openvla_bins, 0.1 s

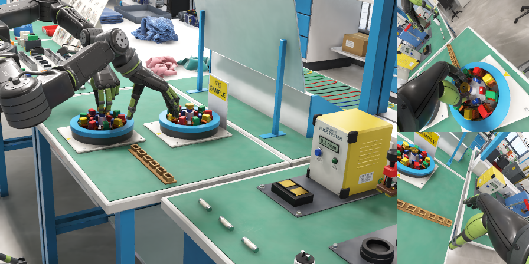R -122 -49 1538, -3 92 39, 93 -11 35, 96, tips 15 -12 123, 21 106 124, 4 106 125, -13 107 122, -28 104 102. L -302 -76 1841, -3 92 39, -47 -36 81, 20, tips 15 -29 124, 24 -64 125, 5 -64 125, -10 -43 56, -22 -42 51. Base. Camera 733, 3 -92 -38

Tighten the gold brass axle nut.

128 128 128 128 128 128 255 128 128 128 128 128 128 128 128 128 128 128 128 128 128 128 128 128 129 126 157 141 15 128 128 128 128 128 128 128 128 128 128 128 128 128 128 128 128 128 128
